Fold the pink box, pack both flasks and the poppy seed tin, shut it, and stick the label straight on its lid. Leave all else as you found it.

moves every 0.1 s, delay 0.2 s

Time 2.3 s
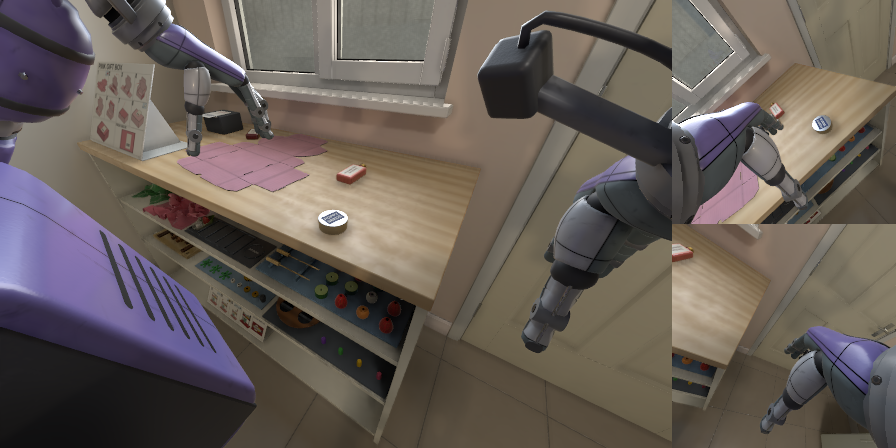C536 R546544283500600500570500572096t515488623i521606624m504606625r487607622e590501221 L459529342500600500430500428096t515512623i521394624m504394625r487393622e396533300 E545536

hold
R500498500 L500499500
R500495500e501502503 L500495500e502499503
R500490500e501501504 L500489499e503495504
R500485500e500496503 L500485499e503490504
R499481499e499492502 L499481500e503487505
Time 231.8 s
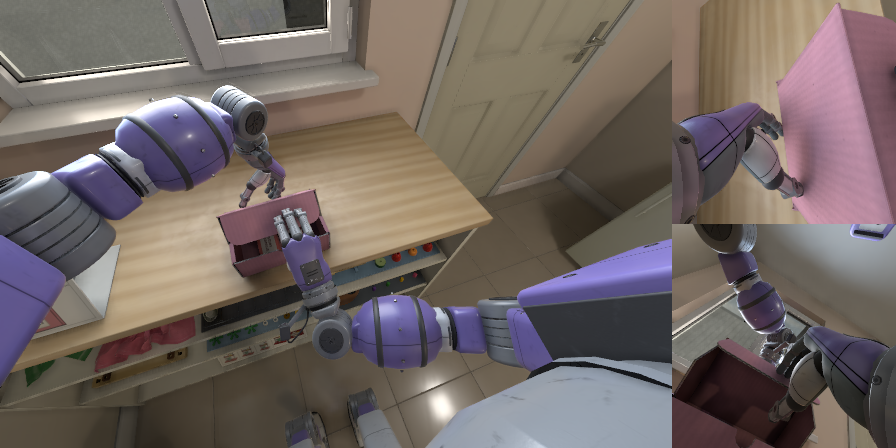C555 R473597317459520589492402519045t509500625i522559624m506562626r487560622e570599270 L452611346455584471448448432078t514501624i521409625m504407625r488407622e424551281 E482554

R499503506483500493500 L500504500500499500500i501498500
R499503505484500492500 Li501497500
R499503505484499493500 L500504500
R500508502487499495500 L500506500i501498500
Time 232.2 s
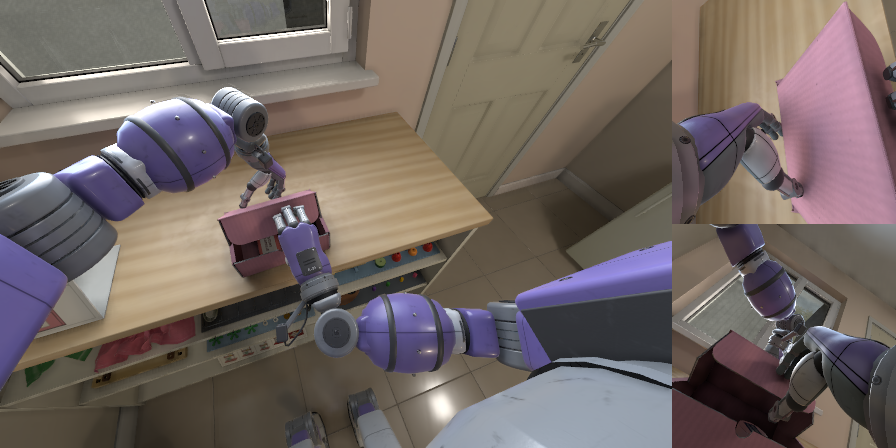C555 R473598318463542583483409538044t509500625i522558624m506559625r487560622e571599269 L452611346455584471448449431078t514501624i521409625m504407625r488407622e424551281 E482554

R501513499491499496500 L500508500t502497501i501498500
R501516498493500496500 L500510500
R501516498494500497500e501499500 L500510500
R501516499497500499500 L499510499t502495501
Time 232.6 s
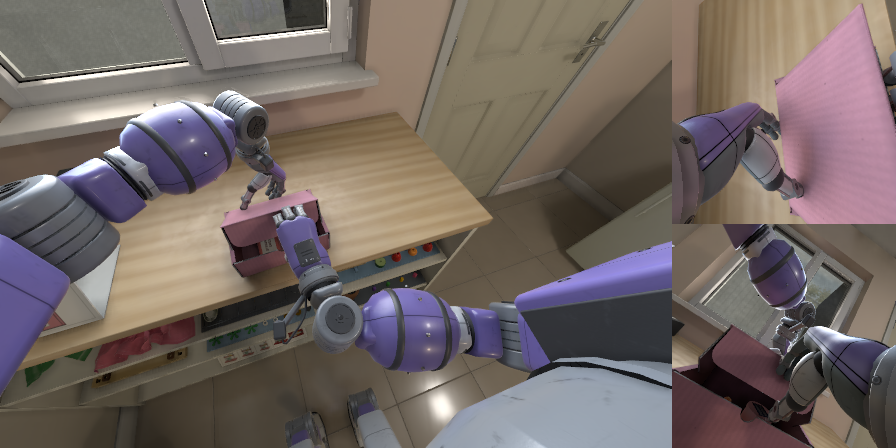C555 R473602317467559573475420554042t508500625i522558624m505557624r487560622e571599268 L452613346455584471449449431080t515502624i521406625m504407625r488407622e424552281 E482554

R501517500501499501500 L499511499t502494501
R500517500503499501500 L499511499t502493501
R500515501503499501500r500501501 L499511499t501492501i501502500m500501500
R500510502 Lt500487501i500505501m500503500
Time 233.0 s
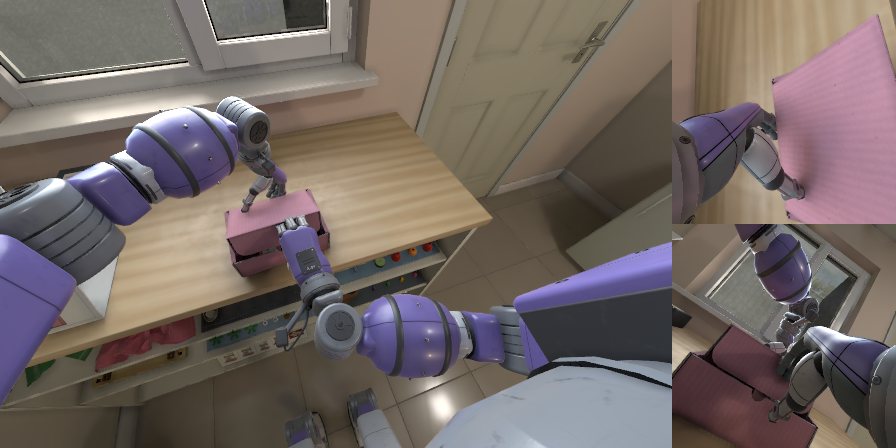C555 R474609316467560573476420555041t509500625i522557623m505555624r487559622e572599266 L452616346455584470449449431083t515504624i521406625m504407625r488407622e425553282 E482554

Rm500505502 Lt500482501i500508501m500504500
hold
Lt500485501i501506500m500501500
R500500502 Lt500487501i501504500m500499500r500499500
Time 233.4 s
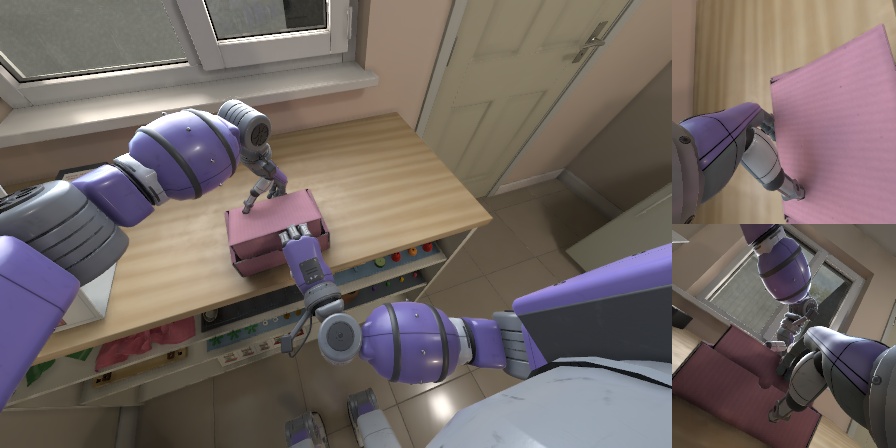C555 R474611315466558574476418553041t509500625i522557623m505555624r487559622e572599265 L452616346455584470449449431079t515503624i519408626m504410625r488407622e425554282 E482554

R504494496 L498508499t500492502i501500501m500496500r500497500
R508486491497499499500 L498509499t500500501i502493501m500490500r500493500
R505476496495499498500t500499500m500501501 L498509499t500504500i502490500m500488500r500491500
R498470506493500497500t500498499e497498511 L497509500t499503500i501493500
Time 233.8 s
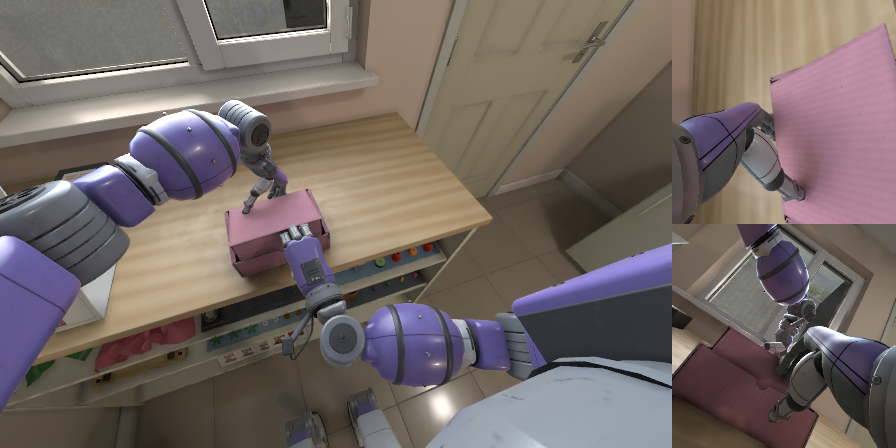C555 R476609313466559573475419554044t509500625i522558624m505560626r487560623e575599264 L453617346455584470449448431086t516507624i520406626m504406625r488403622e426554281 E482554

R491478519492500496500e488498520 L496508500i501494499
R489490526493500496500 L495507499i501496499
R492504518495500498500t500498500 L494506499
R497513505 L495503499t499491502i500504501m500502500
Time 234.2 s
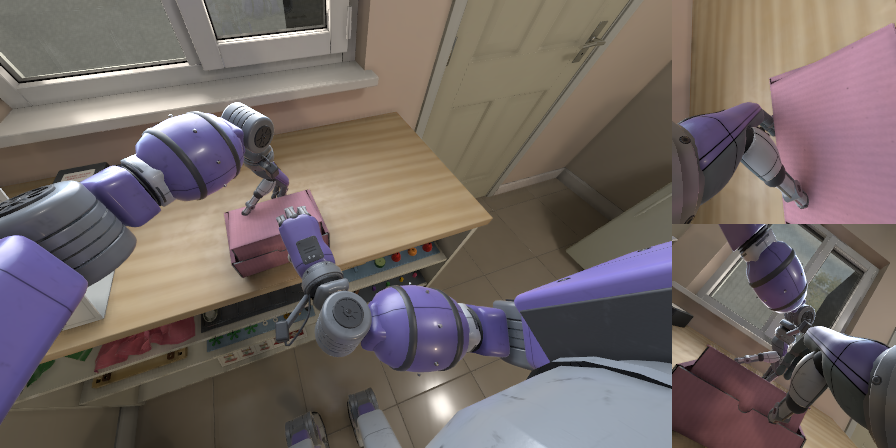C555 R474600319470568567472427562045t508499624i522558624m505559626r487560623e571598270 L453618347455584470449448432096t516513623i521396625m504397625r488397622e427554281 E482554

R499517500499500499500 L496500499501500499500t499480504i499511503m500505500
R499518500 L496500499t500471505i499515504m500508501
R499519500499500500500 L496500500t500475504i500509502m500505501
R500518500499499500500 L497500501t499484503i500502500m500500501
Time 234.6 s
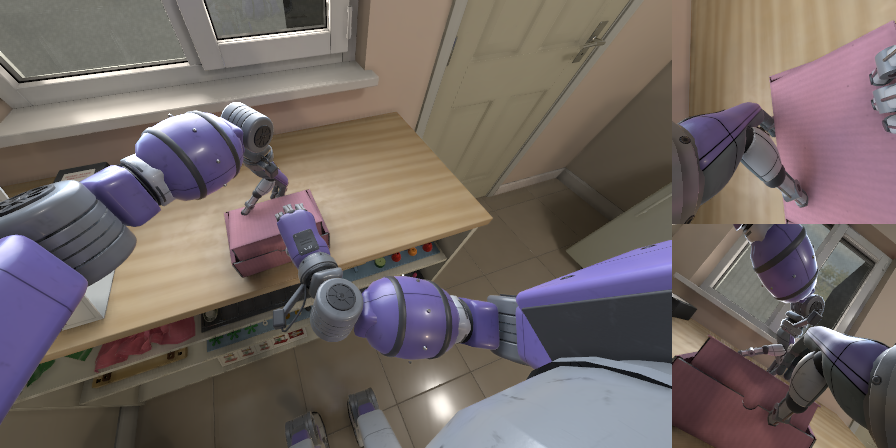C555 R473607320471570565471429564047t508497624i522558624m505559626r487560623e570598270 L452618347455584469450448431089t516508624i520405627m504402626r488397622e427554282 E482554

R500518501e501500500 L498499501t498492501i501497499m500497499
R500517501499500499500e500500501 L499498501t498499500i501495499m500496499
R500510500 Lt499504499i501493498m500497499
R500503500499500500500 Lt499506499i500493498m500497500
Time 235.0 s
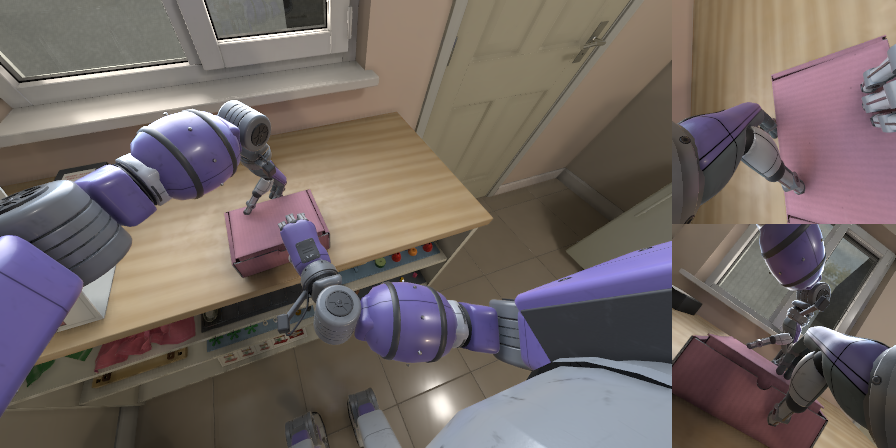C555 R473614320470571564470430564047t508497624i522558624m505559626r487560623e571598269 L452617346455584470449448431078t516497626i521408628m504401625r488397622e426554281 E482554

Lt500510498i500492498m500496500
Lt500508498m500497500
R500498500t507501500i499519502m499499499r501517499 L500499501t500500499i500495498m500504500r500503500
R501486498t507507500 L499491503t500491500i500505500m500511500r500508500
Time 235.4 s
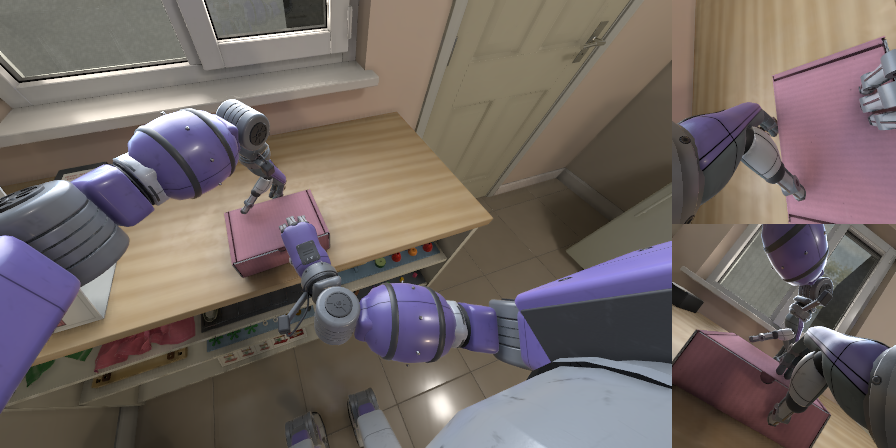C555 R473615320470571563470430565047t508497624i522558624m505560626r487560623e571598269 L452617347455584470449449431094t515507625i521399626m504397625r488397622e425553281 E482554

R503474497t505510500r501514499 L499481505t500495500i500511500m500511500r500511500
R509469498501501500500t502511500 L499473504t500496500i500504500m500505500r500504500
R517473503501502500500t500513500 L499471501t500497500i500503500m500502500r500504500
R529482512502503501500t500510500m500518500e525486507 L498470494501500498500t500495500m500501500
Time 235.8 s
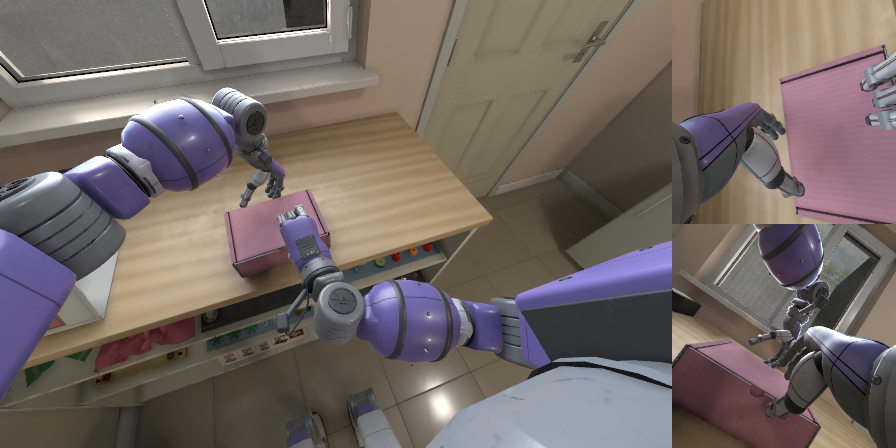C555 R475606319471571564470430565046t515506624i521576626m504559625r488577622e572598269 L451609348455584470449449431078t515501625i521407626m504408625r488406622e425550282 E482554

R539492519503503501500e535480506 L498474486502499496500t500483501i500509501m500505500e475490491
R544495522504504501500e539476503 L496481475504498494500t500499500i500499500m500501500
R544496521504504501500e538474500 L495488465506497492500t500490500i500505500m500503500
R543496521504504501500e535473499 L494492461507497491500t500508499i500498499m500498500
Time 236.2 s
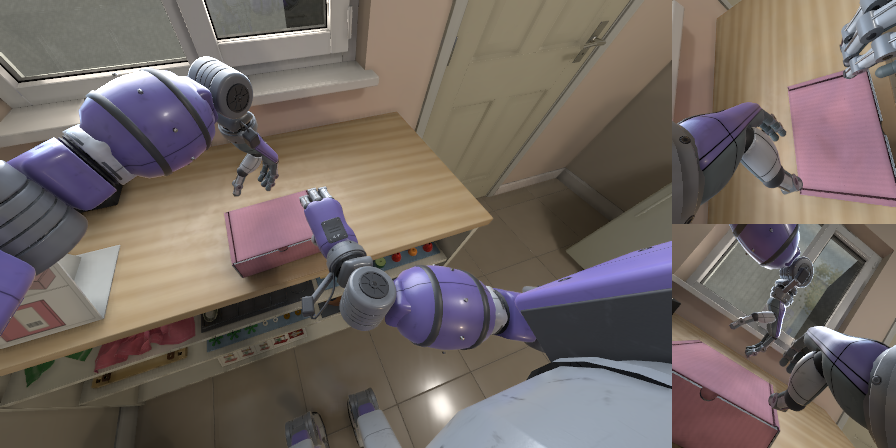C555 R491600327473568568474427563045t515516624i521577626m504576625r488578622e586590271 L451598342460588473447454429064t515490625i521411626m504411625r488408622e415546278 E482554

R544496522504504501500e533471499 L494494459507497490500t500506499
R543497522504504501500e530470499 L494494461506497490500
R543496522504504501500e527469499 L494493461506496490500
R543496522503504501500e524468499 L494494461506497491500
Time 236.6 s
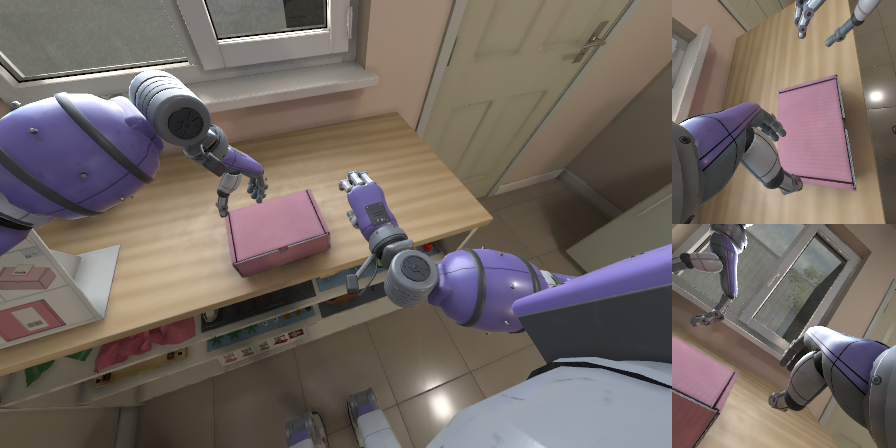C555 R507598335475564572478423561046t515516624i521577626m504577625r488578622e597580271 L449595328472594482445468423071t515496624i521410626m504410625r488408622e401549266 E482554

R543496522503504501500e522468499 L494495460506497491500
R544496522504504501500e519469499 L494494461506497490500
R543496522504504501500e515471500 L494494461506497490500
R543496522504505501500e513471501 L494494461507497490500
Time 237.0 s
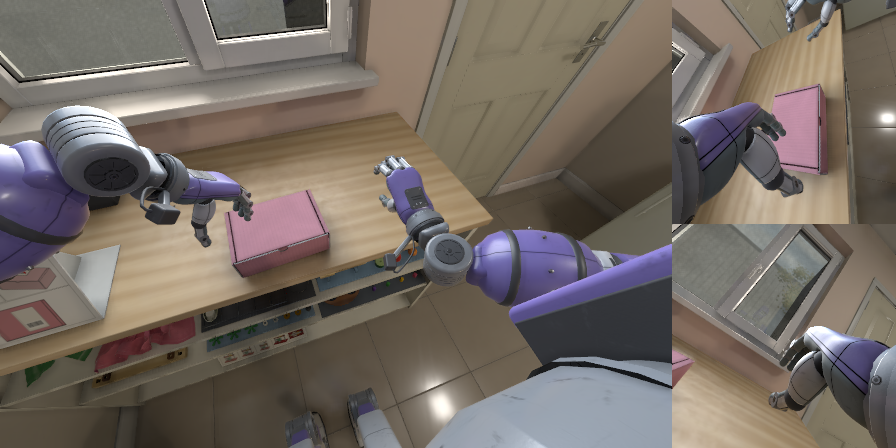C555 R529596346478560577484420557046t515516624i521577626m504577625r488578622e611563271 L447592309488599492446487417073t515497624i521409625m504409625r488408622e385551242 E482554

R540496520503504501500e509475501 L495494465506497491500
R523498511502502501500 L497497479503498495500
R508500504
R501501501500501500500
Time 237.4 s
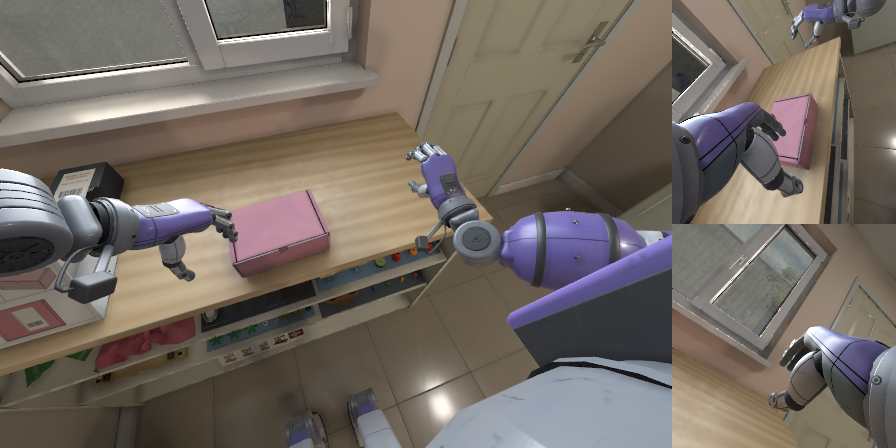C555 R544594354481556581488417554046t515516624i521577626m504577625r488578622e615553272 L445590295499600501448500414073t515497624i521409625m504409625r488408622e379547223 E482554

L500501501
hold
B501502506
B503504516
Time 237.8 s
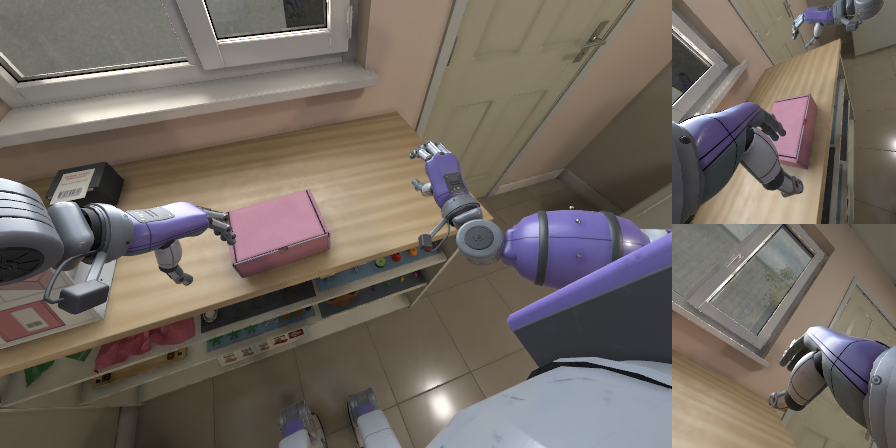C555 R544594354482556581488417554046t515516624i521577626m504577625r488578622e615553271 L446590295500600500448500414073t515497624i521409625m504409625r488408622e379547223 E482554

B505507527
B507510536
B508512545
B509515554
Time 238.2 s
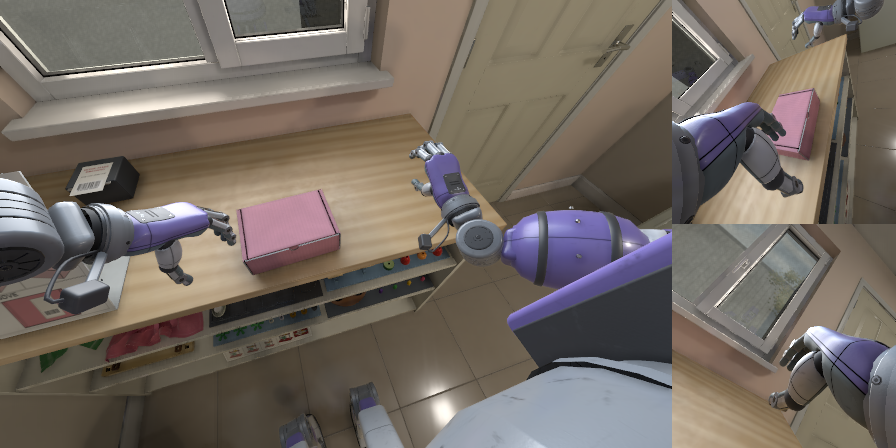C555 R544594354481556581488417554046t515516624i521577626m504577625r488578622e614553271 L445590295499600500448500414073t515497624i521409625m504409625r488408622e379547223 E482554

B510517562
B512519568
B513520572
B513521577
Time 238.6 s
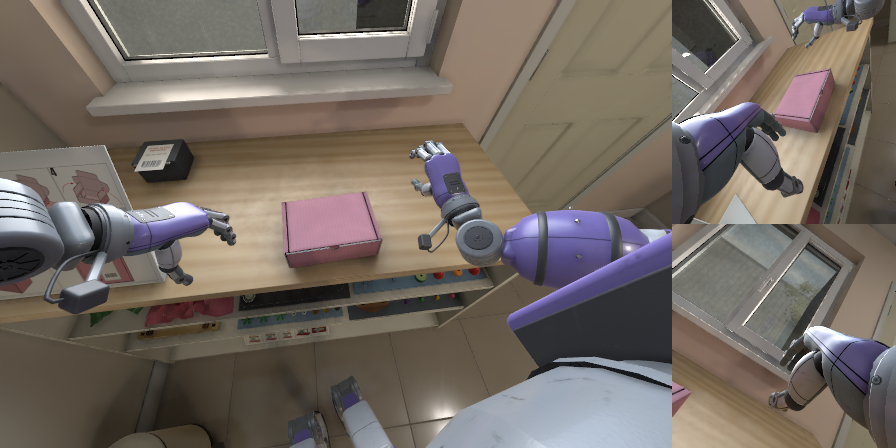C555 R544594354482556581488417554046t515516624i521577626m504577625r488578622e615553271 L445590295500600500448500414073t515497624i521409625m504409625r488408622e379547223 E482554

B513521579
B513522581
B513522581
B513521576
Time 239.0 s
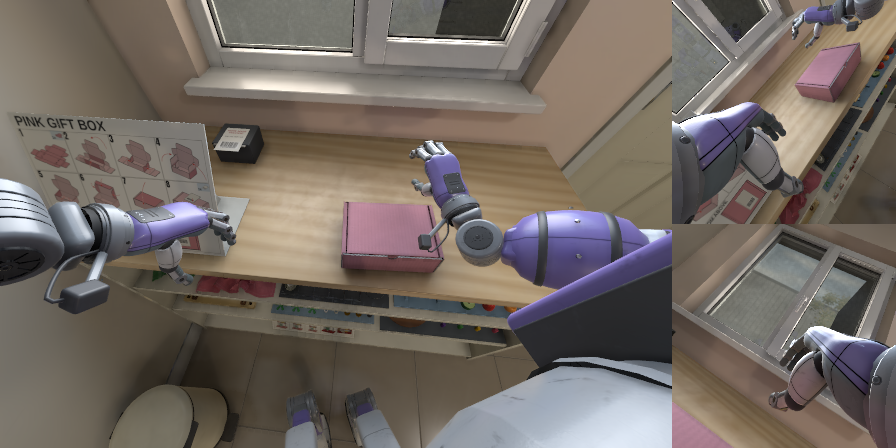C555 R544594354482556581488417554046t515516624i521577626m504577625r488578622e614553271 L445590295500600500448500414073t515497624i521409625m504409625r488408622e379547223 E482554

B513521574
B512520571
B511517564
B510515556
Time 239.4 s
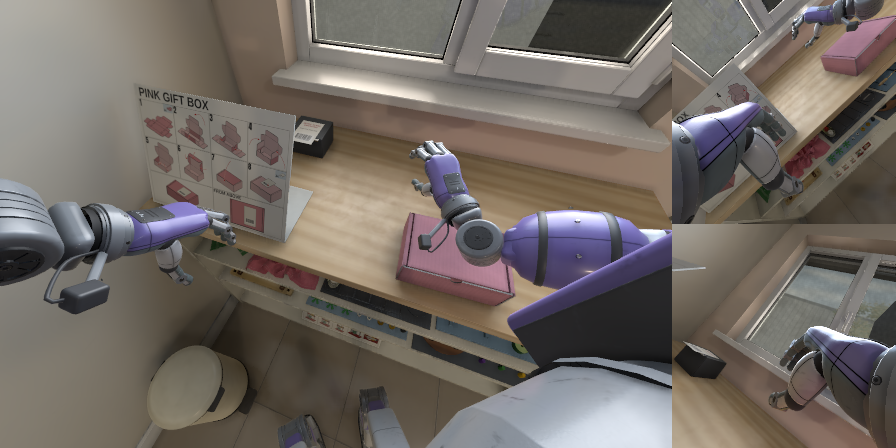C555 R544594354482556581488417554046t515516624i521577626m504577625r488578622e615553271 L446590295500600500448500414073t515497624i521409625m504409625r488408622e379547223 E482554

B508513548
B507511540
B505508530
B503505519
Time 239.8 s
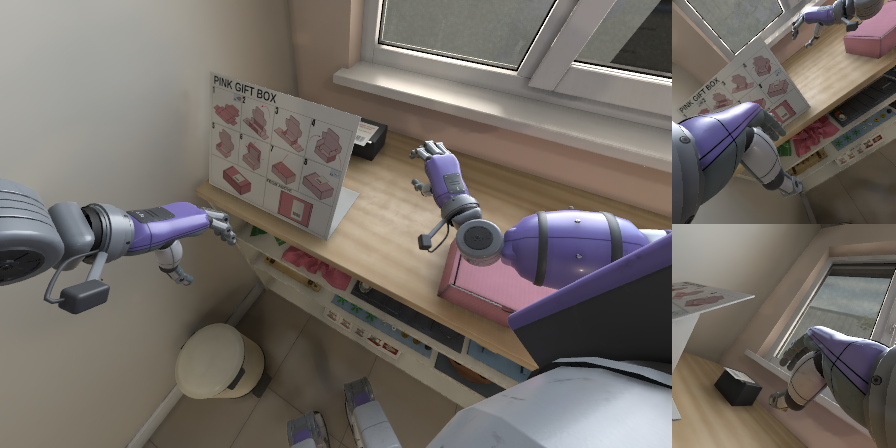C555 R544594354482556581488417554046t515516624i521577626m504577625r488578622e615553271 L446590295500600500448500414073t515497624i521409625m504409625r488408622e379547223 E482554

B502502508
hold
hold
hold
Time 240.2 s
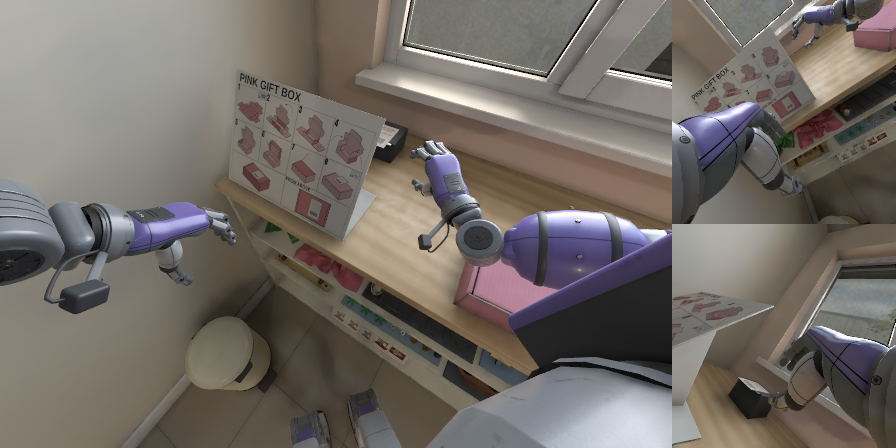C555 R544594354482556581488417554046t515516624i521577626m504577625r488578622e615553271 L446590295500600500448500414073t515497624i521409625m504409625r488408622e379547223 E482554

hold
R497507516502501500500t500502500i500497500m500499500r500498500
R495514533503503501500t500506500i500494500m500495500r500495500
R494517541504504501500r500495500
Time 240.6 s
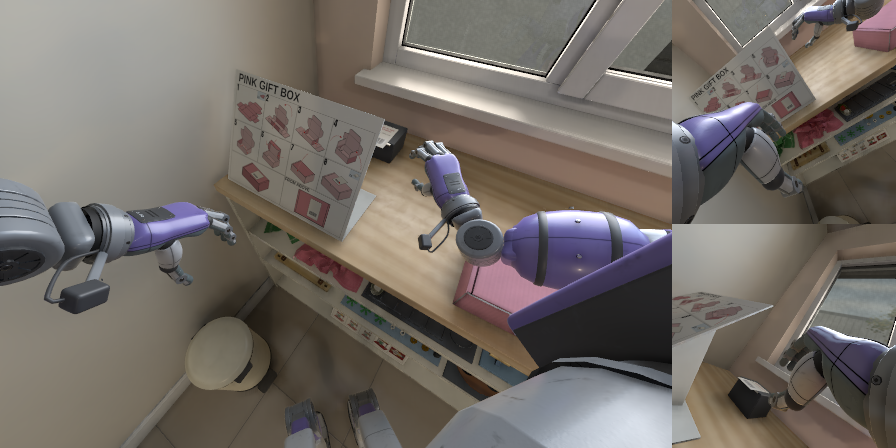C555 R544595357482555582488416553045t515517624i521576626m504577625r488577622e614556272 L445590295500600500448500414073t515497624i521409625m504409625r488408622e379547223 E482554

R494516541504503500500t500505500i500496500m500495500r500495500
R492517540504503500500t500501500m499500500
R491516538504503501500t500506499i500495499m500498500r500498500e469528517
R488515537503502501500t500501500i500499500m500499500
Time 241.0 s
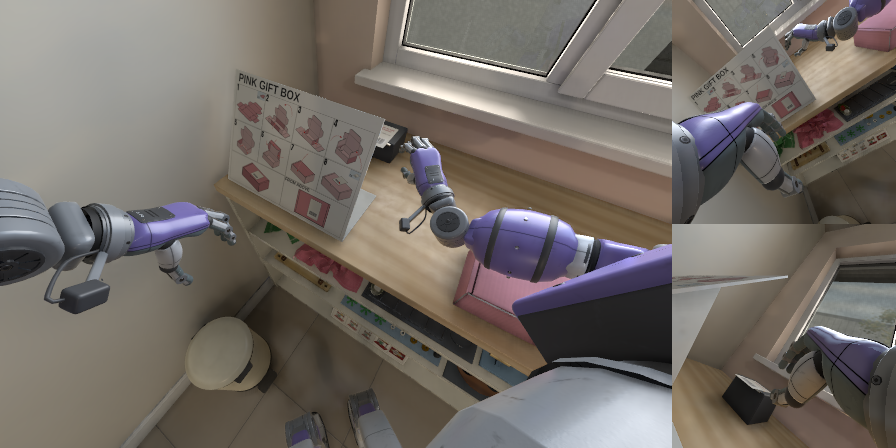C555 R541603374486550585491413549034t515522624i521570626m504571625r488571622e602572275 L445590295500600500448500414073t515497624i521409625m504409625r488408622e379547223 E482554

R485513535502502500500t500506499i500496499m500497500
R483511530t500499500i500502500m500499500
R480510528
R480509527
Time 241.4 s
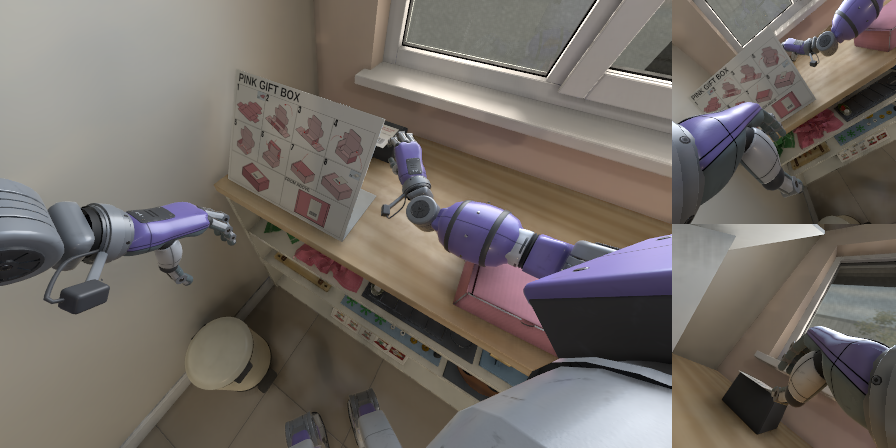C555 R535608389488547587493412546027t515526624i521567625m504569625r488570622e588581283 L446590295500600500448500414073t515497624i521409625m504409625r488408622e379547223 E482554

R480508525
R487505515
hold
hold
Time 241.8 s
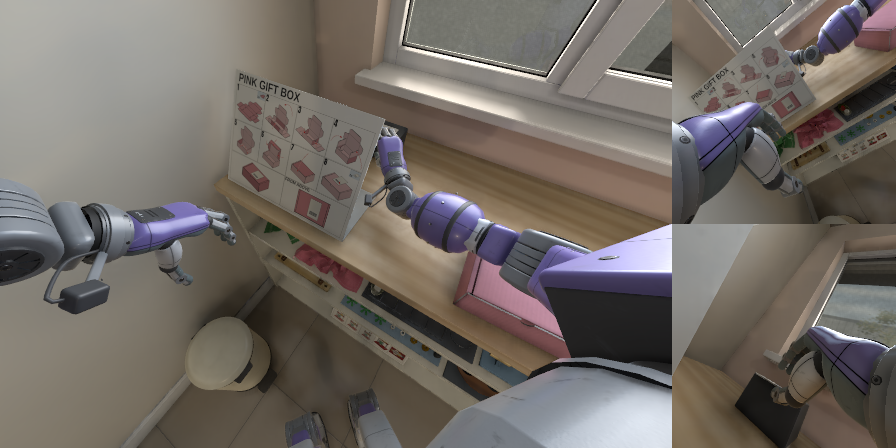C555 R527612399488547587493412546030t515524624i521569625m504570625r488570622e576584290 L446590295500600500448500414073t515497624i521409625m504409625r488408622e379547223 E482554

hold
hold
hold
R501501506t500504500i500496500m500495500r500495500
R501502511
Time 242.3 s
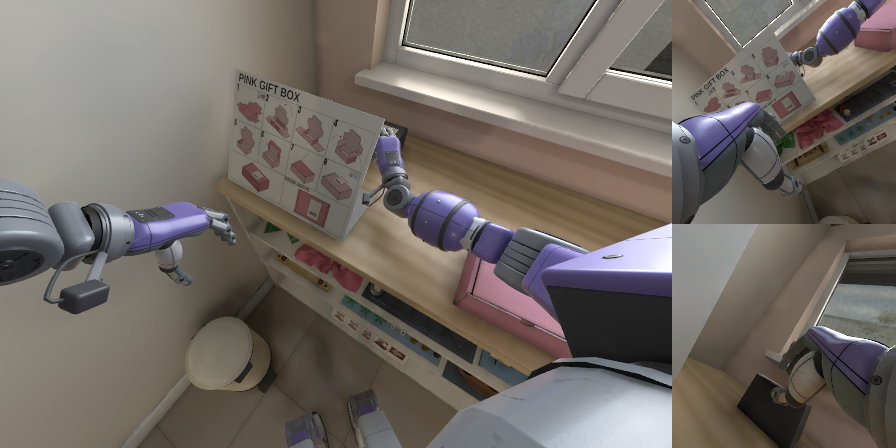C555 R527612399488547587493412547030t515524624i521569625m504570625r488570622e576584290 L446590295500600500448500414073t515497624i521409625m504409625r488408622e379547223 E482554

R501503514i500496500m500495500r500495500
R501503514t500503500i500496500m500495500r500495500
R501503514i500496500m500495500r500495500
R501503512t500503500i500496500m500495500r500495500
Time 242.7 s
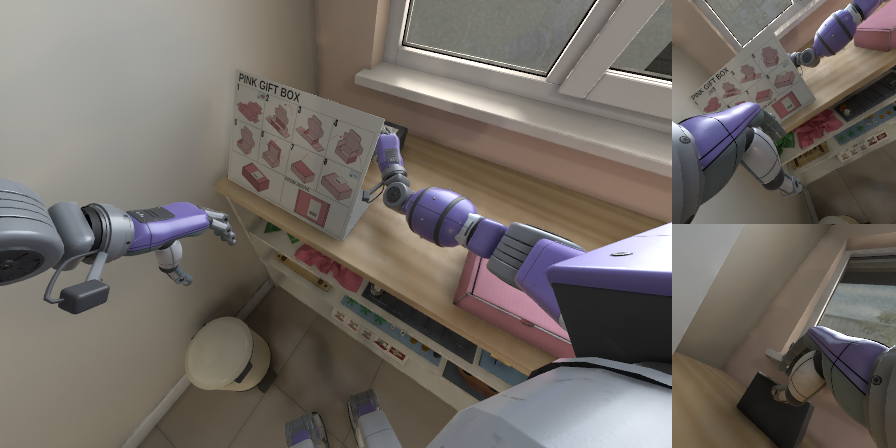C555 R527613404488547587493412546022t515528624i521565625m504564625r488565622e572583293 L446590295500600500448500414073t515497624i521409625m504409625r488408622e379547223 E482554

R501501508t500503500i500496500m500495500r500494500
Rt500503500i500496500m500495500r500495500
Rt500503500i500495500m500495500r500494500
Rt500503500i500495500m500495500r500494500
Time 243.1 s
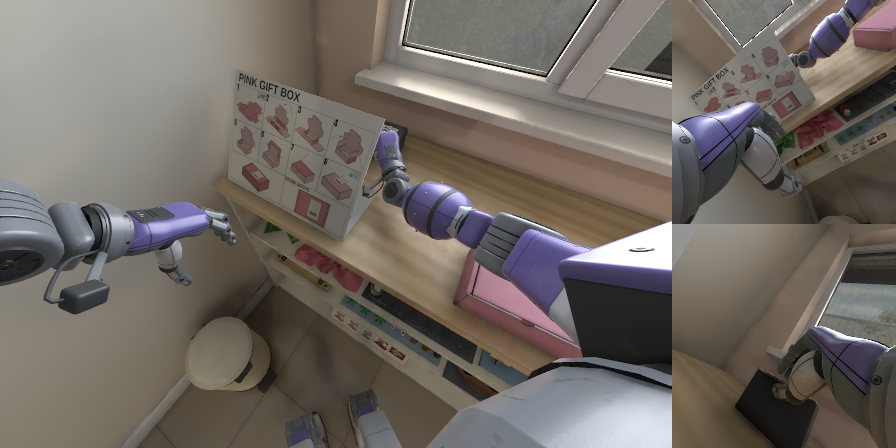C555 R527614408488547587493412546013t515531624i521560625m504558625r488558622e568582296 L446590295500600500448500414073t515497624i521409625m504409625r488408622e379547223 E482554

Rt499504500i500495500m500495500
Rt499504500i500495500
Rt500504500i500495500m500500499
R500499500t500502499i500498499m500498498r500496500
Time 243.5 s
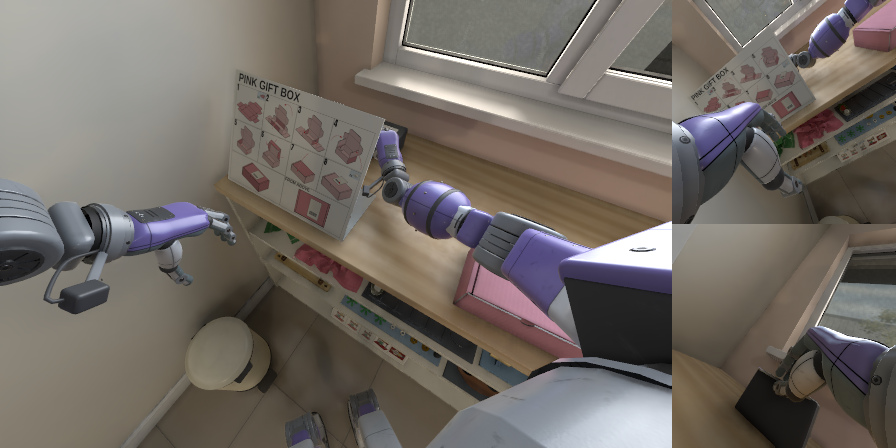C555 R527613408488547587493412547004t515535624i521554625m504553626r488552622e569582296 L446590295500600500448500414073t515497624i521409625m504409625r488408622e379547223 E482554

R500493501t501508497i500496497m500495497
R500485503t502514495i499492496m500494498
R500477504502500499500t502514495
R499473504504500498500i499491496
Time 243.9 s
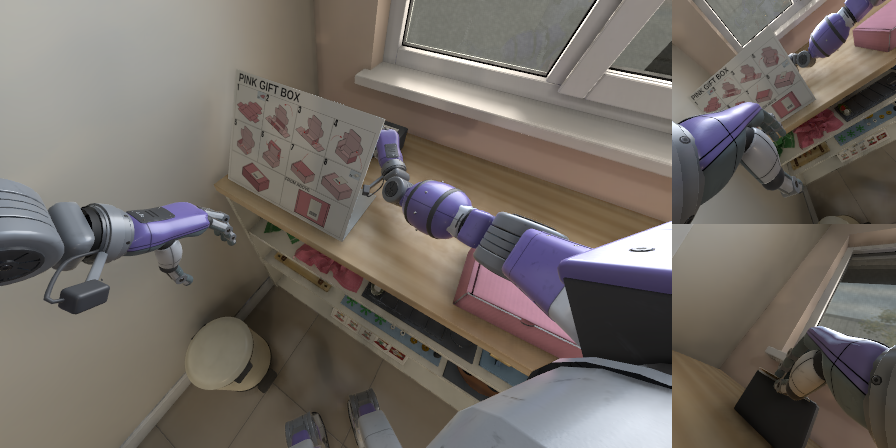C555 R528612408488547587493412547000t515538623i521552625m504550624r488548622e570582296 L446590295500600500448500414073t515497624i521409625m504409625r488408622e379547223 E482554

R499470502506500496500m501496499
R500468499507500496500m501495498
R500465493508500496500i500492497m501494497
R499464490508500495500e518492497
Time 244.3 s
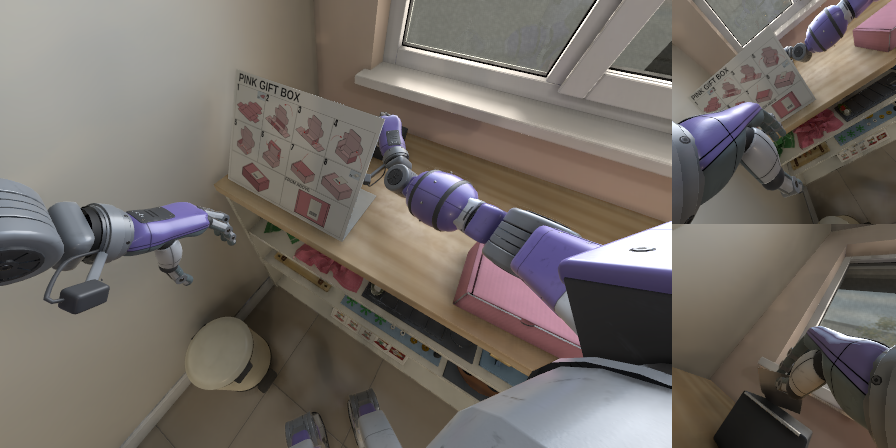C555 R528599409490542590490409541000t515540623i520551624m504550625r488548622e574580296 L446590295500600500448500414073t515497624i521409625m504409625r488408622e379547223 E482554

R499477493e512493499
R500492498
hold
R500501500
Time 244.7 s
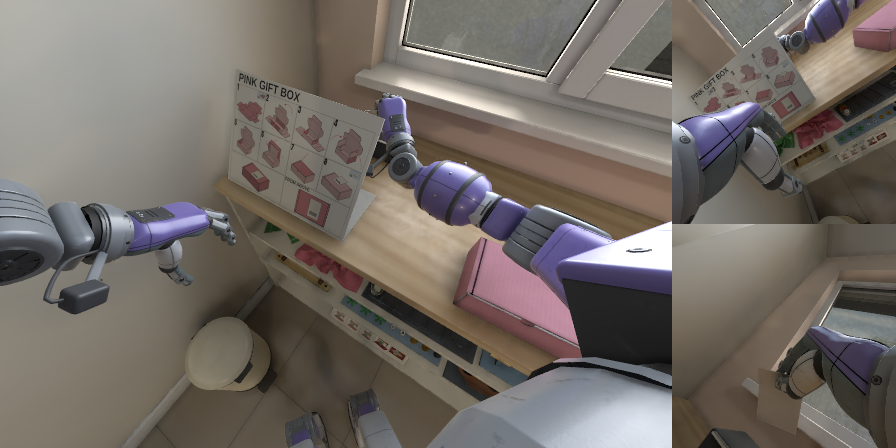C555 R527587407492535593485407533000t516540623i521551625m505549625r488548622e579577295 L445590295500600500448500414073t515497624i521409625m504409625r488408622e379547223 E482554

hold
hold
hold
R499500499m500494496
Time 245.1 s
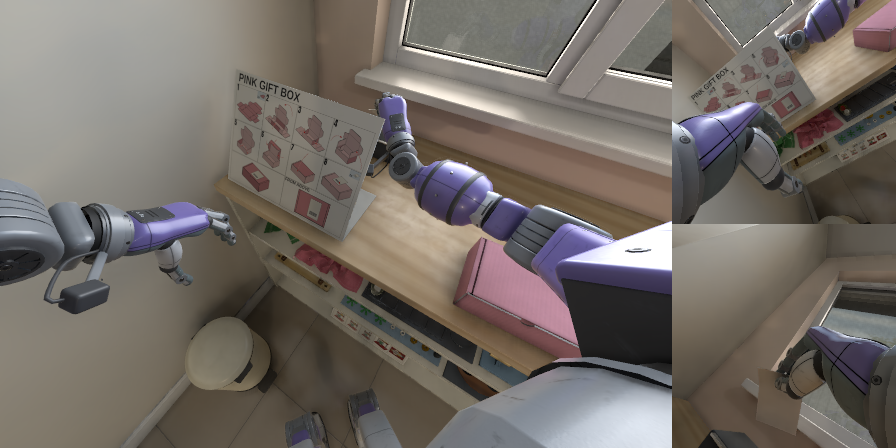C555 R527587407492535593485407533000t516540623i521551625m505549625r488548622e579577295 L445590295500600500448500414073t515497624i521409625m504409625r488408622e379547223 E482554

hold
R500500500
hold
hold
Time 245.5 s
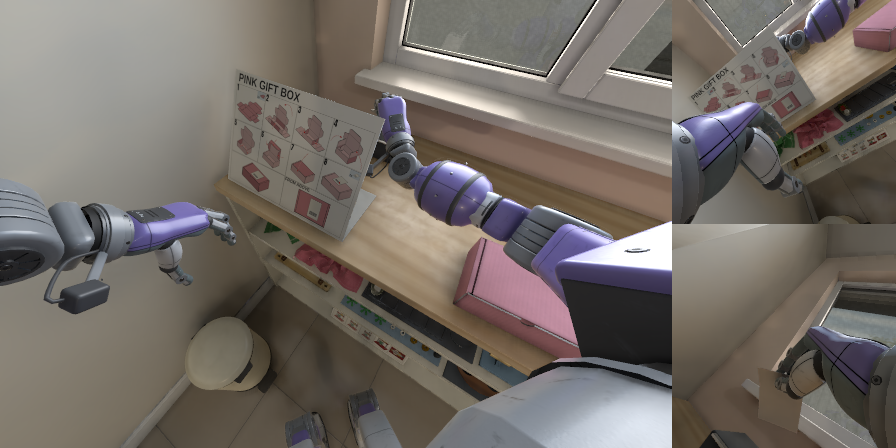C555 R527587406492535593485407533000t516540623i521551625m505549624r488548622e579577295 L446590295500600500448500414073t515497624i521409625m504409625r488408622e379547223 E482554

R513497486501498501500
R526493472501497502500
R533492465501497502500
R532492465502497502500
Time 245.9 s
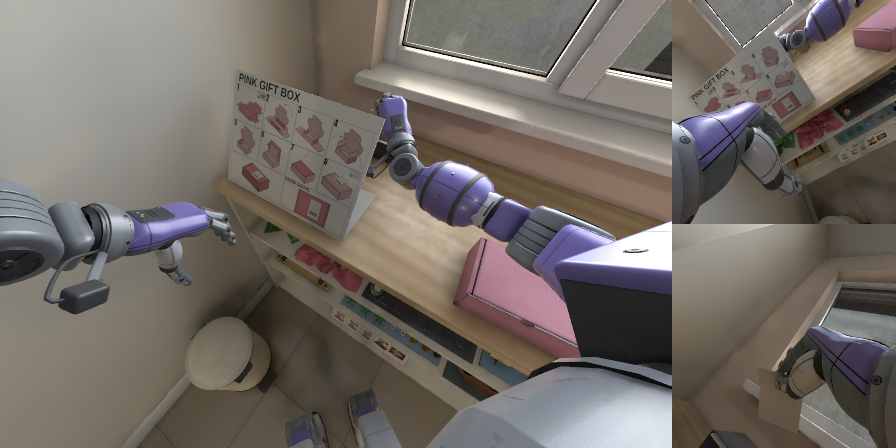C555 R531587402490534594486406532000t516540623i521551625m505549624r488548622e587576290 L446590295500600500448500414073t515497624i521409625m504409625r488408622e379547223 E482554

R530492465502497503500
R526493464502497503500
R521493459502497503500m500493496
R516493455502496504500e528469481
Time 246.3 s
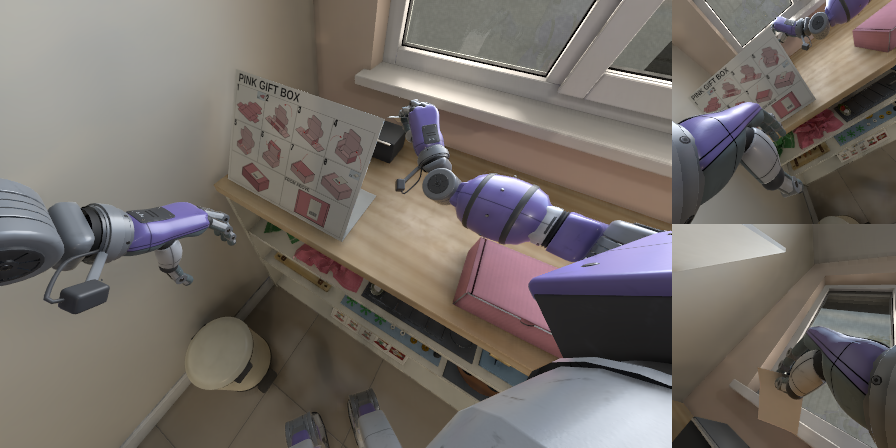C555 R544583388485532594488405530000t516540623i521551625m505549624r488548622e603568280 L446590295500600500448500414073t515497624i521409625m504409625r488408622e379547223 E482554

R508494453503495505500e523469485
R501495451503495505500
R496496450502495505500
R494495449503495505500
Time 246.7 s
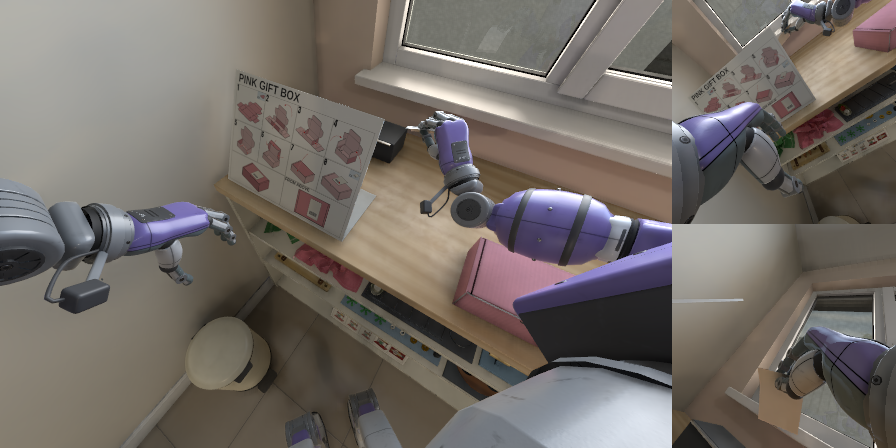C555 R549581369477527593492404526000t516540623i521551625m504549624r488548622e613556273 L445590295500600500448500414073t515497624i521409625m504409625r488408622e379547223 E482554

R494496450503495505500
R495497454503495504500
R496498470502496503500
R498499490
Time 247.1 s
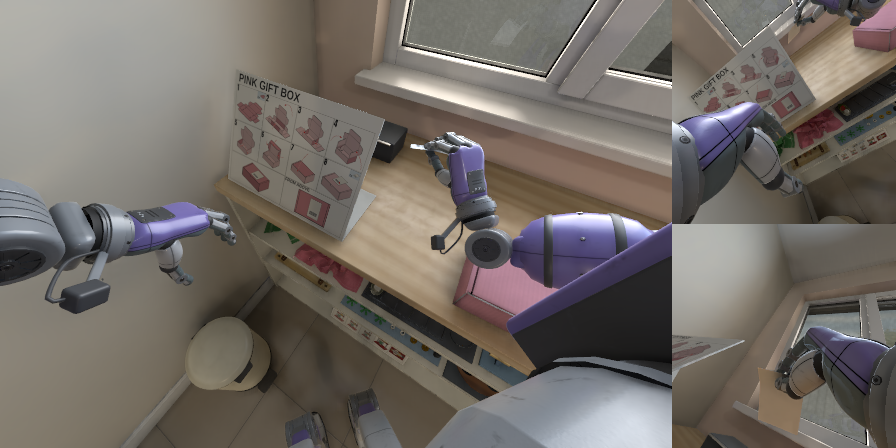C555 R547578347469522592497403523000t516540623i521551625m504549624r488548622e617548270 L445590295500600500448500414073t515497624i521409625m504409625r488408622e379547223 E482554

hold
hold
B500500499
B499498493
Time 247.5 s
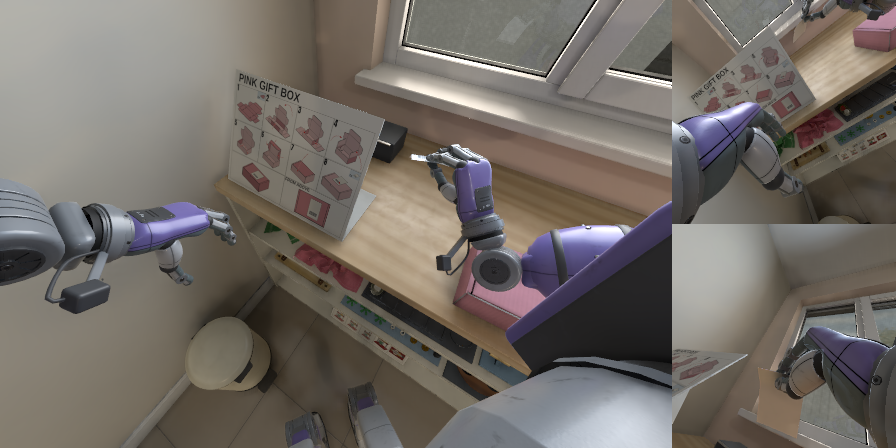C555 R546578342466521592498402521000t516540623i521551625m504549624r488548622e617547269 L445590295500600500448500414073t515497624i521409625m504409625r488408622e379547223 E482554

Rt501511496i499493497m501492495 B496496481
B494493468
B492491455
B489488444
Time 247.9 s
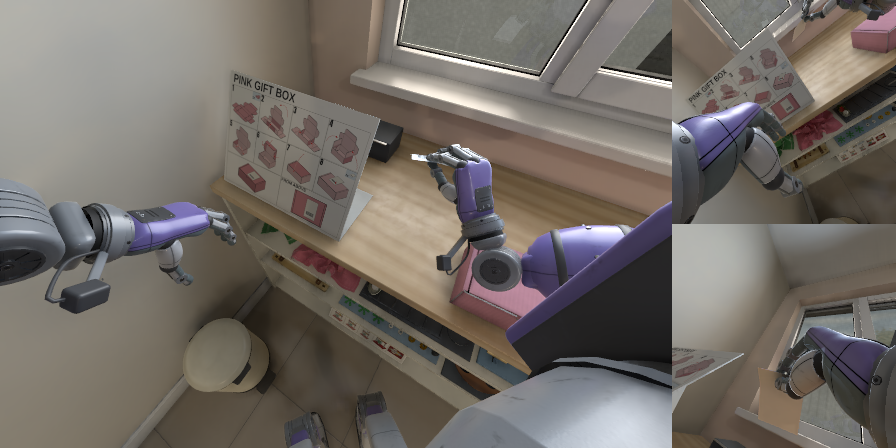C555 R546578342466521592498402521000t516540623i521551625m505549624r488548622e618547269 L446590295500600500448500414073t515497624i521409625m504409625r488408622e379547223 E482554

B487487434
B486486429
B486485427
B486485424
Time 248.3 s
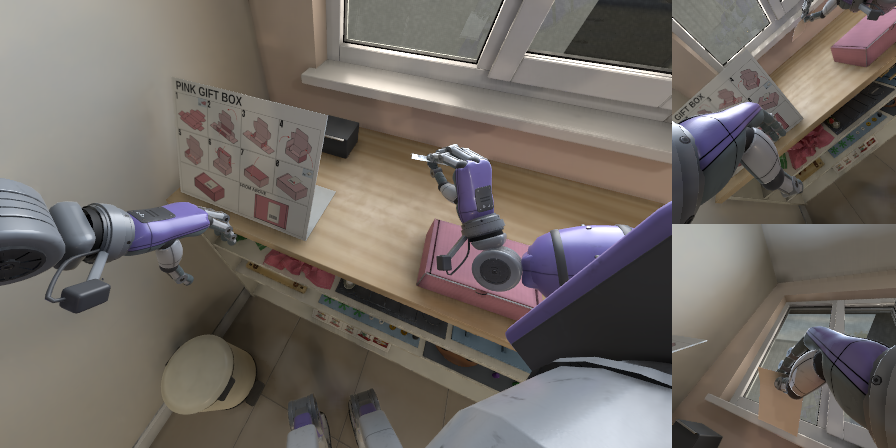C555 R546578342466521592498402521000t516540623i521551625m506549624r488548622e619547266 L445590295500600500448500414073t515497624i521409625m504409625r488408622e380547226 E482554

B486485426
B487486432
B488488438
B490490447
